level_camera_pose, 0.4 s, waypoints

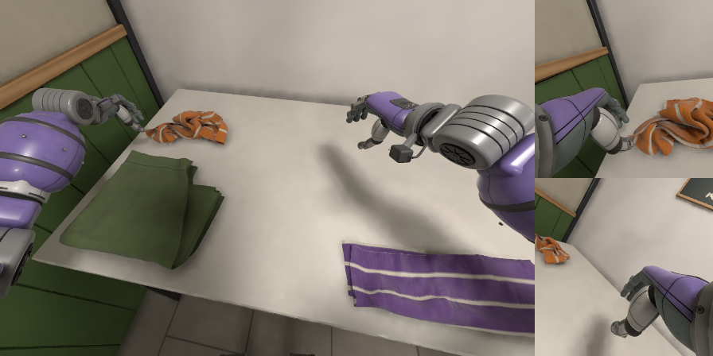R 204 301 370, -11 91 41, -23 -42 88, 50, tips 15 15 124, 21 79 125, 4 79 125, -13 79 122. L -392 395 522, 21 93 30, 42 19 -89, 26, tips 13 -26 124, 22 -68 125, 4 -67 125, -12 -67 121. Base. Head 0 52. Camera 1278, 0 79 62, 100 0 0
R551575342489591541477458588050t500500500i500500500m500500500r500500500 L402599381521593530542519411026t500500500i500500500m500500500r500500500 B500500500 E500500

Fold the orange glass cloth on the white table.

Rr500499500 L403605382523593529534521408025t501497500i499499500 E500501
